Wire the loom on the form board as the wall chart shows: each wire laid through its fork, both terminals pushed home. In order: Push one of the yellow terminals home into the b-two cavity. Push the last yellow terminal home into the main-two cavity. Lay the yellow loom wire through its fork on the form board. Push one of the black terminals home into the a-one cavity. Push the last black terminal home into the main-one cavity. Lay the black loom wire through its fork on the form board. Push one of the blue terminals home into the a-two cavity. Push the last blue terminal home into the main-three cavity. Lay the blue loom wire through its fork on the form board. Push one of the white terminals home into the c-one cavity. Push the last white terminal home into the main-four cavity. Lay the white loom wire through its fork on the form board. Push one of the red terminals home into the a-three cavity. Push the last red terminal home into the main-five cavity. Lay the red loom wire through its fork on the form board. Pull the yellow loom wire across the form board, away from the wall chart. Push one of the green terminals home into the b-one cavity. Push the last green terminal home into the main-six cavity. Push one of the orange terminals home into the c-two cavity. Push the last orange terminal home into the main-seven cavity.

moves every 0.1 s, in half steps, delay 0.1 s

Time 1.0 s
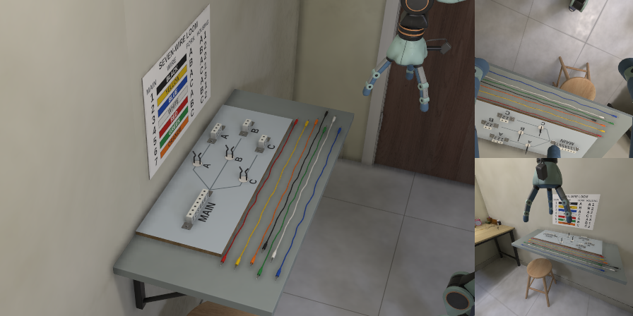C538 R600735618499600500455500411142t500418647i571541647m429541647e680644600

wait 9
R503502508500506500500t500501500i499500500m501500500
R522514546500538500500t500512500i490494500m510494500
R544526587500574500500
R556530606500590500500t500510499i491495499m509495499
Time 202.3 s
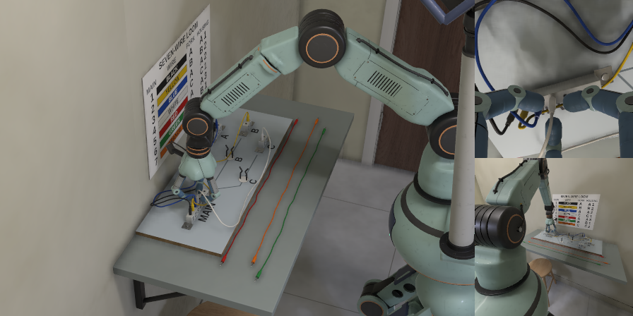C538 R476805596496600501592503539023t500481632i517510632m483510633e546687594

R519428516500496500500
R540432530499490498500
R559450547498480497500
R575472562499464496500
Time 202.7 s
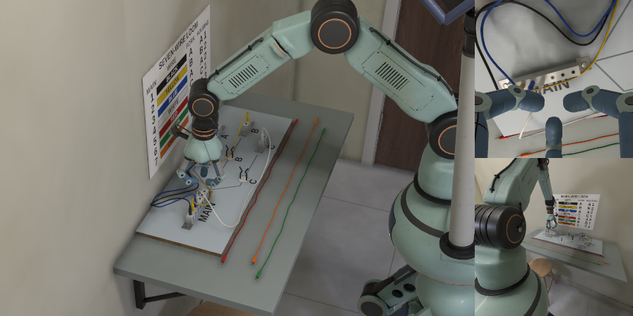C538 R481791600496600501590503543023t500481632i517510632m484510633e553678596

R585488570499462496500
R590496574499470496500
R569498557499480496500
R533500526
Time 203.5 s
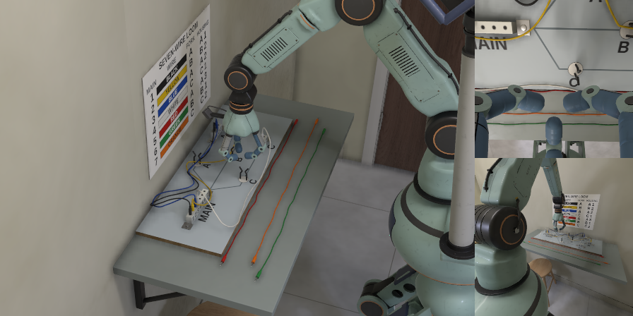C538 R504788618500600499574500567022t500481632i517510632m484510633e566667603

R543562506502528499500
R543574506500526500500
R533574506500520500500
R517570503500512500500
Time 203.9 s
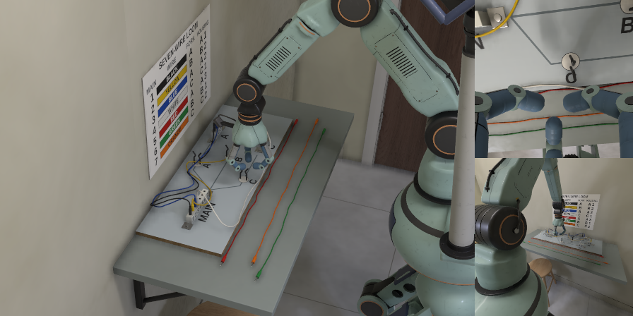C538 R510798619500600500584500555022t500481632i517510632m484510633e564669605

R506564501
R501552502
R500540500
R500520500
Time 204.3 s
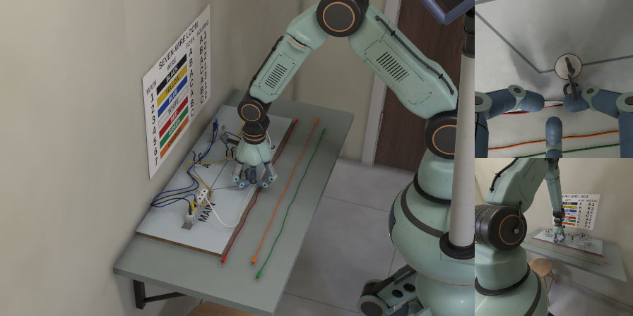C538 R513812620501600500586500550022t500481632i517510632m484510633e557676608

hold
R502502499
hold
Rt500504500i496498500m504497500
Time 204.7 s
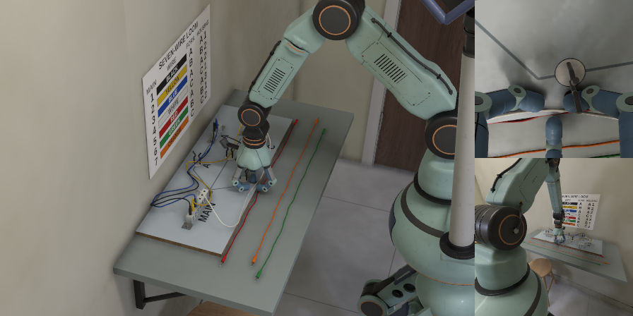C538 R513815620500600500586500550022t500481632i517510632m484510633e556678608

hold
Rt500504500m504497500
Rt500504501i496498501m501500500
Ri497498501
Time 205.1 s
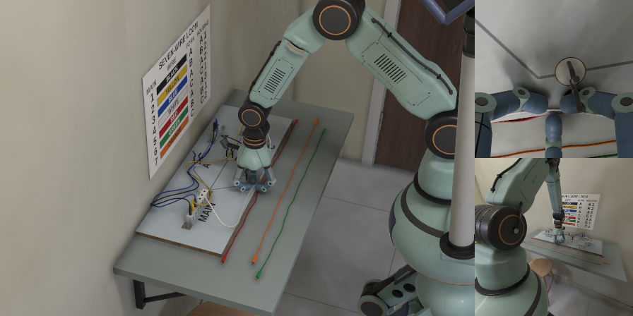C538 R513815619500600500586500550014t500485632i513508632m487507633e556678608

Rt500504501i496498501
Rt500504500i496497500
Rt500504500i496497500
Rt500504500i496497500
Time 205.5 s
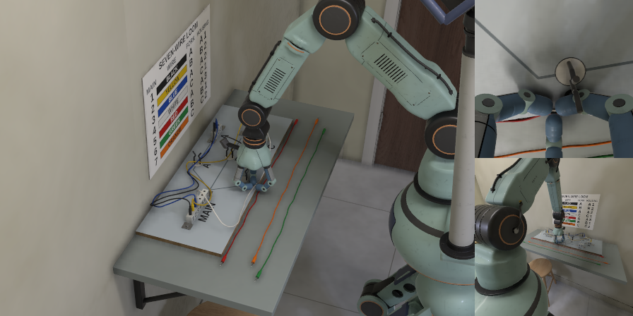C538 R513815619500600500586500550007t500490632i508505632m486508633e556678608

Rt500504500i496498500
Rt500504500i496497500
Rt500505500i496497500
Rt500506499i495496499
Rt500506499
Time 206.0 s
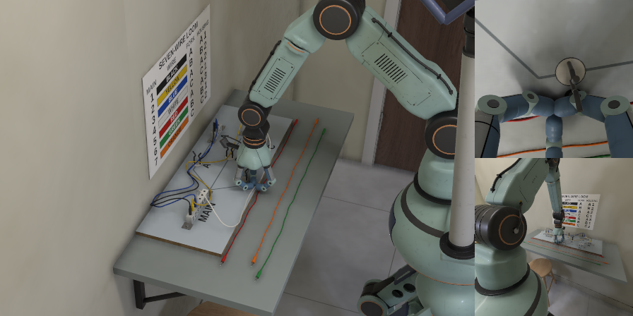C538 R513814619500600500586500550004t500493634i506504634m487508633e556678608

Rt500503498i497497497m502498499
Rt500505496i494494495m505496497
R501500502t500506496m506497497
R502474503i494494495
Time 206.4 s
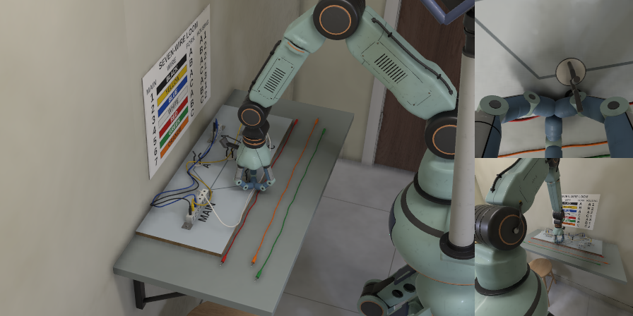C538 R513814619500600500586500550001t500494634i505505634m490506631e556678608

R502444506
R500428507m502499499
R498430504500502500500i494493495
R485444493500512500500
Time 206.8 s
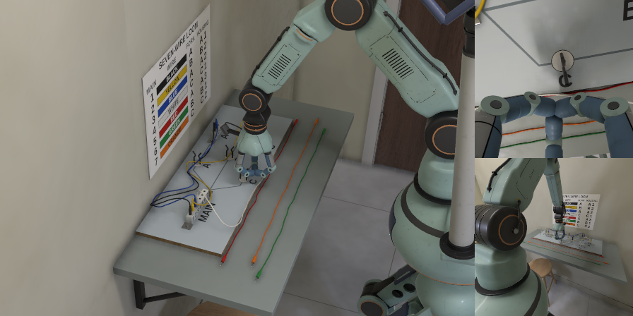C538 R513802621500600500586500550000t500495634i505506634m491505631e562671607

R471462479502524499500t500505496
R458486468502530499500
R452510463500530500500
R461530469500520500500t500504497i496495496m501500500
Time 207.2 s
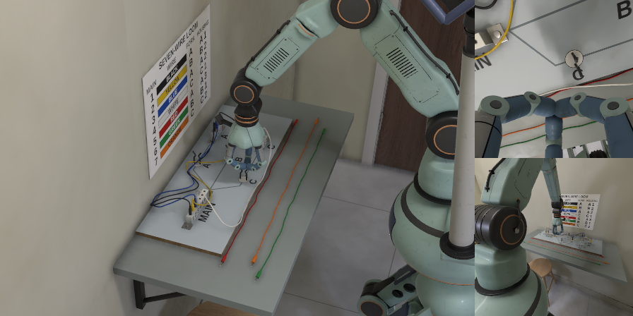C538 R506796616500600501594500534000t500495634i505506634m491505631e564669604

R475538478500508500500
R488526489t500503497
R496508498
hold
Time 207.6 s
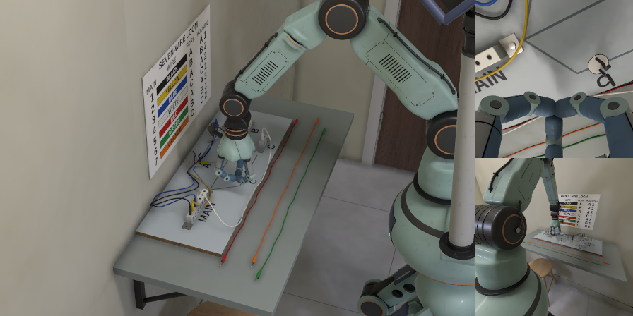C538 R501802611500600500596499528000t500494634i505506634m491506631e557674602

Rt500503497i496496496
R503500501500494500500i497496496m500500499
R511502502501464502500t500498498i501498497m499501500
R521504505502430503500t500491500i507502499m495503501
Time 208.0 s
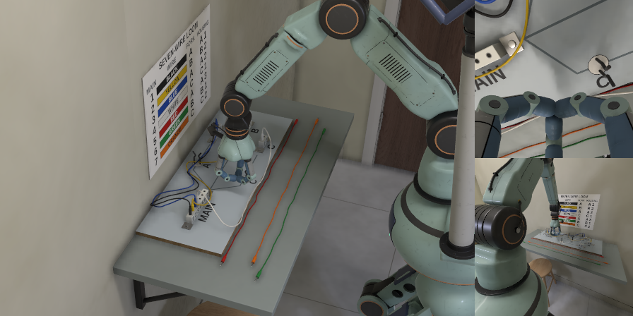C538 R502802612500600501594500533000t500494633i505506633m491506631e557674602

R526506509503416505500t500486501i512505500m493504502
R527506508503414505500t500489500m494503501
R526504506503414505500
R525504507505416504500
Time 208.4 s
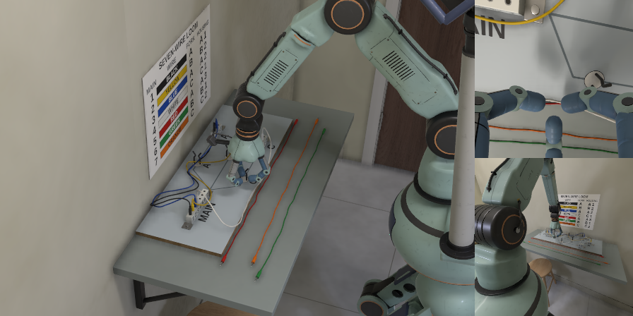C538 R507803613495600502556501583021t500481633i515509633m484509632e560671602

R525504507507416503500
R525506507507418503500t500501500i500499499
R521518505507432503500
R515530504504452502500
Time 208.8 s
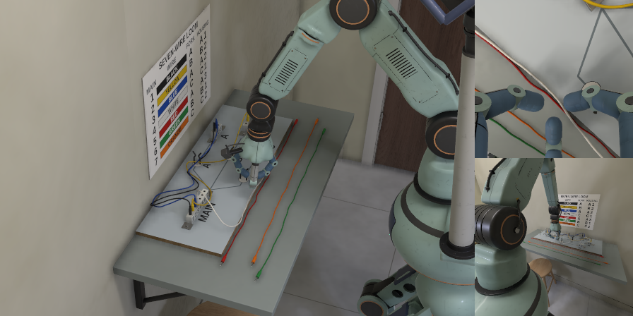C538 R512805615491600503497496600023t500480633i517510633m483509632e563669603

R508540502503474501500
R503544501
R500536500
R500524500
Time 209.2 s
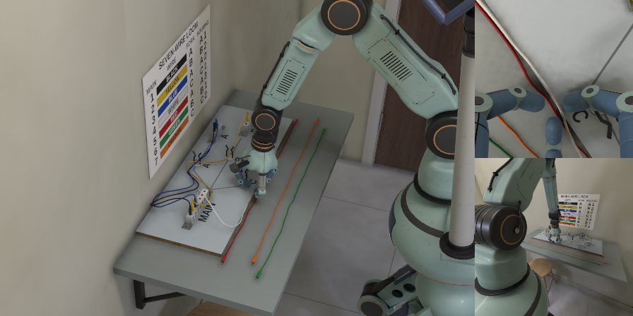C538 R514813615490599504481495598022t500481633i517509632m483509632e559673605

R500514500
R500504500
Ri500501502
Ri501501502
Rt500505500i497499502m504498500
hold
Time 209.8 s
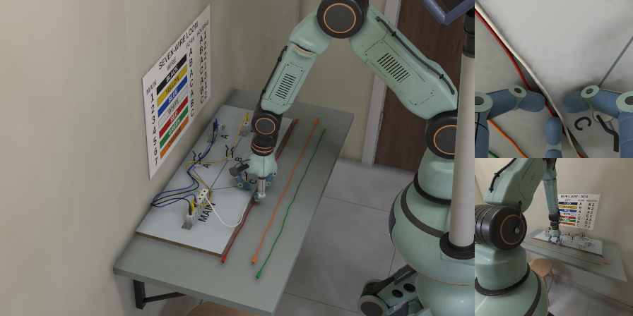C538 R514815615490599504481494598022t500481633i516509631m483509632e557675605

R502500499t500505500i497498501m504498500
Rt500502500i496498501m504498500
R502500499t500498500i496498501m504498500
R500488500t500498500i496498501m504497500
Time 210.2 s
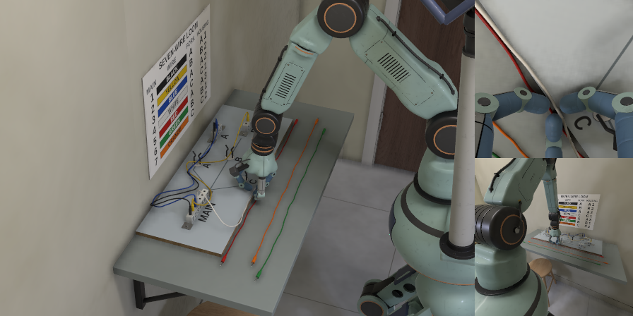C538 R514815615490599504481494598013t500486633i513507632m488507633e557675605

R500476500i496498501m505497500
R500480500i496497500m505497500
Ri495497500m505497500
Ri495497500
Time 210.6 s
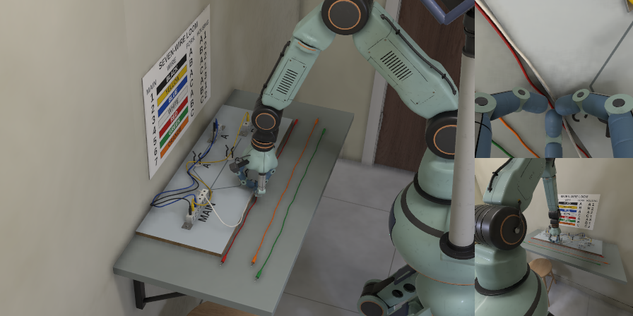C538 R514812615490599504481494598006t500484633i508505633m493504633e559673605

Rt500503498i497499497m503499497
R500496500t500499500i507505499m492506499
R501474502499502498500t500496500i510507499m490507499
R503452508499504498500
